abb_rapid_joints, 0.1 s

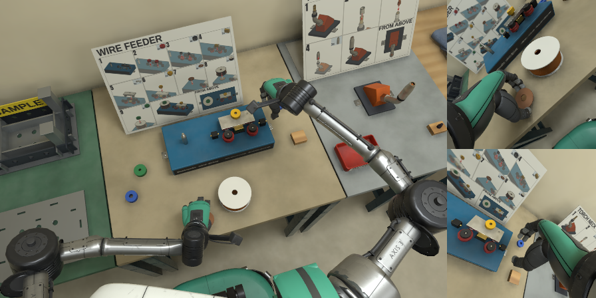R joints 78 70 -74 99 63 -60 36, 564 -342 172, 0 -1 -100, 100 -3 0, 44, tips 15 17 124, 24 76 125, 6 76 126, -10 41 66, -22 39 59. L joints 74 17 -107 117 -157 83 -81, 338 -75 17, 2 -1 -100, -97 22 -2, 46, tips 15 -16 124, 24 -78 125, 7 -77 125, -10 -40 61, -21 -39 55. Torso joints 292. Camera 111 -97 986, 41 -9 -91, -28 -96 -3
T_ROB_R: MoveAbsJ [77.8,69.6,-74.0,99.3,63.4,-60.4,36.1], vmax, fine, tool0;
T_ROB_R: g_MoveTo 43.7;
T_ROB_R: Set_thumb [14.9,17.1,124.2];
T_ROB_R: Set_index [23.8,75.6,125.0];
T_ROB_R: Set_middle [6.2,75.9,125.5];
T_ROB_R: Set_ring [-9.6,40.5,66.0];
T_ROB_R: Set_little [-21.7,38.9,59.5];
T_ROB_L: MoveAbsJ [73.7,17.1,-107.1,117.1,-157.0,83.5,-81.3], vmax, fine, tool0;
T_ROB_L: g_MoveTo 46.1;
T_ROB_L: Set_thumb [15.1,-16.2,124.0];
T_ROB_L: Set_index [23.9,-77.5,125.5];
T_ROB_L: Set_middle [6.5,-77.1,125.1];
T_ROB_L: Set_ring [-9.7,-40.0,60.8];
T_ROB_L: Set_little [-21.2,-39.4,55.1];
Set_torso [291.6];

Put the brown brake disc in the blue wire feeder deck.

T_ROB_R: g_MoveTo 44.2;
T_ROB_R: Set_thumb [15.0,17.2,124.2];
T_ROB_R: Set_index [23.6,75.5,125.0];
T_ROB_R: Set_middle [5.4,76.7,125.5];
T_ROB_R: Set_ring [-9.7,39.8,65.5];
T_ROB_R: Set_little [-21.5,38.9,59.6];
T_ROB_L: g_MoveTo 31.2;
T_ROB_L: Set_thumb [15.8,-23.1,123.2];
T_ROB_L: Set_index [22.9,-73.8,125.0];
T_ROB_L: Set_middle [6.5,-73.4,124.3];
T_ROB_L: Set_ring [-9.7,-41.0,58.4];
T_ROB_L: Set_little [-21.1,-40.6,52.8];
